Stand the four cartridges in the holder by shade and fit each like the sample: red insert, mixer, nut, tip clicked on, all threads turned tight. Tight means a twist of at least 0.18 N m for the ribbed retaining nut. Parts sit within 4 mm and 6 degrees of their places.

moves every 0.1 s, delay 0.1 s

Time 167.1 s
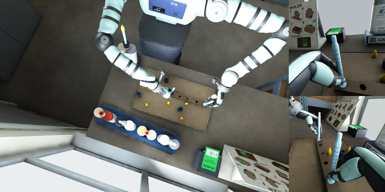C578 R544748309551582528548500412001t512530605i513549606m506536562e455687358 L598748293445582485473500596001t513470605i513449606m505464563e657666361

R499492501i502488495 L499492502t500491496i501509496m500500497
R499486501500499500500m500500497 L499487501t501488495i502511496
R497482501500500500500 L497483500m500500497
R492480500500503500500t501512496m500500497 L494481499m500500497
R482476496500506500500 L486477494499499500500t502490497
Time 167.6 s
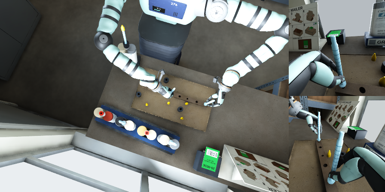C578 R543742309551582528548500412000t513531604i513549605m506537558e452682358 L597742293445582485473500596000t512469604i513450605m505463559e657661362

R472472492500509500500 L477473490499498500500m500500497
R464470490500513500500t502512496m500500497 L468470486500498500500
R459469489500516500500 L463469484500497500500
R459470488500518500500 L461469483500496500500m500500498
R460471488500519500500 L461469483500496500500e483510472
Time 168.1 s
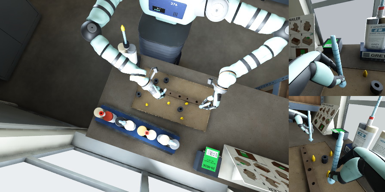C578 R528729303555582517529500404000t513531604i513549605m506537554e443667361 L584729286445582482470500595000t513469604i513450605m506463556e654663356

R459472488500520500500m500501499 L461470482500496500500e478509469
R458472488500521500500 L460470482500496500500m500499498
R457472488500523500500 L459471482500496500500
R456472488500524500500 L459471482499495501500
R456472487500524500500e490483513 L460471482499495501500
